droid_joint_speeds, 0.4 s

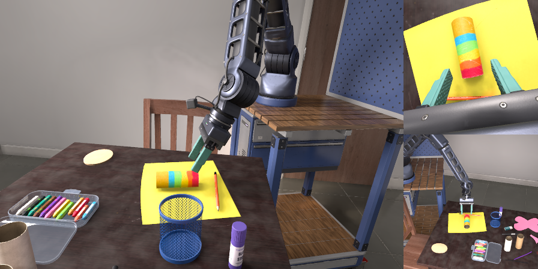R joints -46 43 11 106 -66 33 -65, 644 481 76, 46 -3 -89, -6 -100 0, 65. Camera 760 1106 390, -19 -92 -35, -98 19 4

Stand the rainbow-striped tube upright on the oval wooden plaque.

[-0.02, 0.18, -0.08, -0.10, -0.12, -0.09, 0.10, 0.45]
